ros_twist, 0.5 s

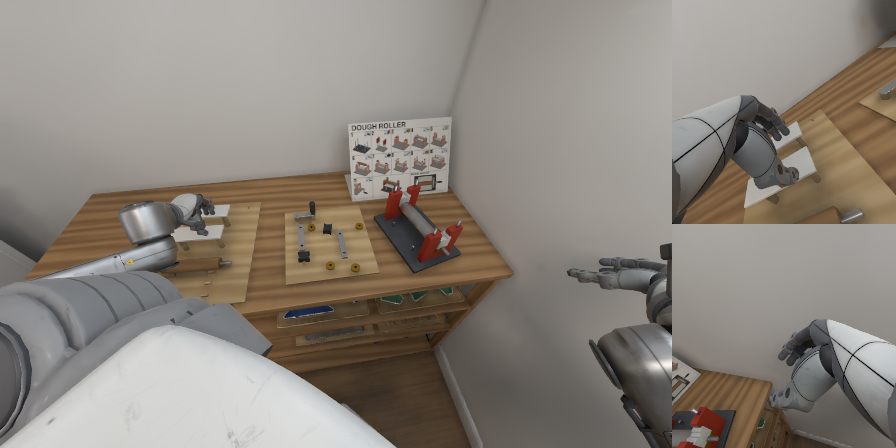R 587 -186 308, 50 50 -70, 70 -71 -1, 50, tips 13 18 134, 25 84 135, 6 84 136, -11 84 132. L 298 657 158, 21 17 -96, -71 -65 -26, 53, tips 13 -17 134, 25 -85 135, 7 -86 136, -12 -85 131. Base. Head 36 47. Camera 117 49 689, 55 40 -73, 59 -81 0

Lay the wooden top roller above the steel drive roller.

right_twist: {linear: {x: 0.000, y: 0.000, z: 0.000}, angular: {x: 0.00, y: 0.00, z: 0.00}}
right_gripper: {position: 0.050}
right_thumb: {thumb_x: 0.000, thumb_y: 0.000, thumb_z: 0.000}
right_index: {index_x: 0.000, index_y: 0.000, index_z: 0.000}
right_middle: {middle_x: 0.000, middle_y: 0.000, middle_z: 0.000}
right_ring: {ring_x: 0.000, ring_y: 0.000, ring_z: 0.000}
left_twist: {linear: {x: -0.176, y: 0.019, z: -0.109}, angular: {x: 0.06, y: -0.01, z: -0.04}}
left_gripper: {position: 0.053}
left_thumb: {thumb_x: 0.000, thumb_y: 0.000, thumb_z: 0.000}
left_index: {index_x: 0.000, index_y: 0.000, index_z: 0.000}
left_middle: {middle_x: 0.000, middle_y: 0.000, middle_z: 0.000}
left_ring: {ring_x: 0.000, ring_y: 0.000, ring_z: 0.000}
cmd_vel: {linear: {x: 0.000, y: 0.000}, angular: {z: 0.000}}
head: {pan: 0.00, tilt: 0.00}
